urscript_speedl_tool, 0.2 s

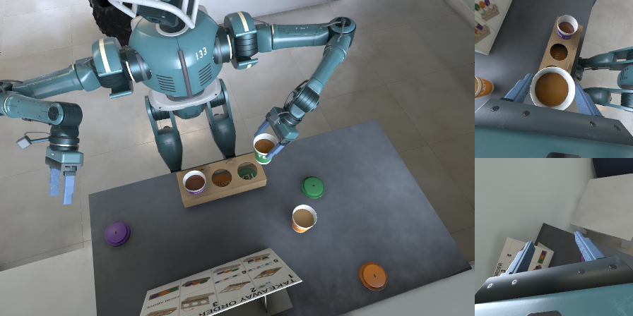R -461 749 318, -12 58 -81, -74 48 46, 80. L 84 872 549, -53 81 -23, -39 0 92, 78. Base. Camera 1080, 0 87 50, 100 0 0

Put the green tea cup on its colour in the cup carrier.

speedl(in_tool([0.000, 0.000, 0.000, 0.00, 0.00, 0.00]), a=5) # right
rq_move(70) # right
speedl(in_tool([0.000, 0.000, 0.000, 0.00, 0.00, 0.00]), a=5) # left
rq_move(76) # left
set_base([0.000, 0.000, 0.00])
